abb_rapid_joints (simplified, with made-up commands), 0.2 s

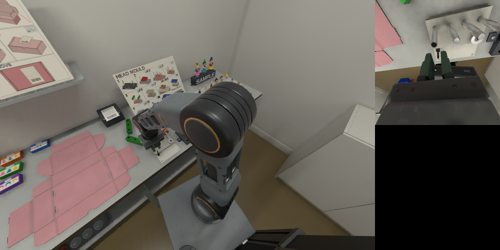R joints -22 4 127 0 49 9, 370 128 76, 0 0 -100, 23 -97 0, 17. Torso joints 367. Base. Head -27 49. Camera 9 132 611, 58 -30 -76, -45 -89 0
MoveAbsJ [-22.5,4.3,127.2,-0.1,48.5,9.2], v10, fine, tool0;
g_MoveTo 17.4;
Set_torso [366.9];
Set_base [0.0,0.0,0.0];
Set_head [-26.8,49.2];

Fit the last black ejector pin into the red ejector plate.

MoveAbsJ [-22.5,4.7,127.6,0.2,47.7,9.1], v30, fine, tool0;
